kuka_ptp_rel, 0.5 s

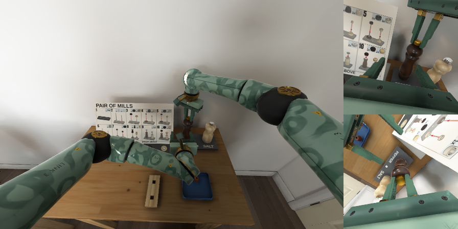R joints 98 8 -100 52 128 -101 113, 605 -87 199, 0 -1 -100, 63 78 -1, 23. L joints 75 2 -110 94 32 -116 -32, 528 -46 154, 96 0 -27, 0 -100 0, 82. Torso joints 337. Base. Camera 152 0 602, 76 1 -65, 1 -100 0

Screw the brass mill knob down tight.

R: PTP_REL {A1 2.80, A2 -0.89, A3 -6.55, A4 -0.37, A5 4.62, A6 3.56, A7 36.10}
R: GRIP(0.0)
L: PTP_REL {A1 0.00, A2 -0.03, A3 0.03, A4 0.00, A5 0.03, A6 -0.05, A7 -0.02}
